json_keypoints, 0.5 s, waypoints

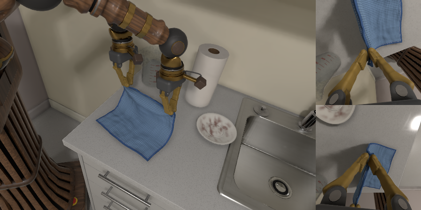R 622 -191 125, 10 -14 -98, -79 -61 1, 1. L 508 -44 125, 10 -14 -99, -79 -61 0, 1. Camera 421 -599 560, 26 68 -69, 96 -24 13
{"right": {"points": [610.2, -173.9, 243.2, 630.7, -184.6, 125.0, 613.8, -197.6, 125.1]}, "left": {"points": [496.0, -27.0, 242.8, 499.8, -50.1, 124.6, 516.8, -37.0, 124.5]}}

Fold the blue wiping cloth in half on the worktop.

{"right": {"points": [611.7, -172.9, 240.9, 632.4, -183.7, 122.7, 616.6, -195.9, 122.8]}, "left": {"points": [497.6, -26.1, 240.5, 502.2, -48.5, 122.3, 517.9, -36.2, 122.2]}}
